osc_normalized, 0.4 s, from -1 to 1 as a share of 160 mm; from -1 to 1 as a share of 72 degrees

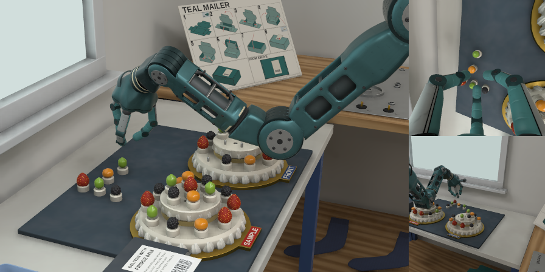R 631 186 136, 33 -5 -94, -93 14 -34, 29, tips 0 -23 152, 20 11 152, -19 11 152. Base. Camera -253 1100 684, 54 -74 -40, -81 -59 1

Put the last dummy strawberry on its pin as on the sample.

[0.274, 0.444, -0.274, -0.001, 0.001, 0.047, 0.61, 0.000, 0.000, 0.000, 0.000, 0.000, 0.000, 0.000, 0.000, 0.000, 0.000, 0.000, 0.000]
